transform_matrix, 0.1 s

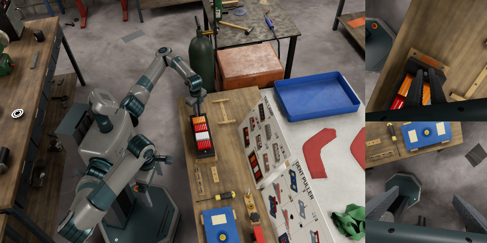R 417 -298 446, 0 0 -100, 0 -100 0, 128. L 382 435 75, 0 0 -100, 53 85 0, 13. Base. Camera 805 -856 1541, -25 62 -75, 96 26 -11
right matrix: 1.000 0.000 -0.002 0.417 0.000 -1.000 -0.002 -0.298 -0.002 0.002 -1.000 0.446; gripper: 0.128
left matrix: -0.850 0.527 -0.004 0.382 0.527 0.850 -0.003 0.435 0.001 -0.005 -1.000 0.075; gripper: 0.013
base: 0.000 0.000 0.000

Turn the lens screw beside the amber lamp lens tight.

right matrix: 1.000 0.000 -0.004 0.417 0.000 -1.000 -0.001 -0.298 -0.004 0.001 -1.000 0.446
left matrix: -0.938 0.347 0.003 0.382 0.347 0.938 0.001 0.434 -0.002 0.002 -1.000 0.085
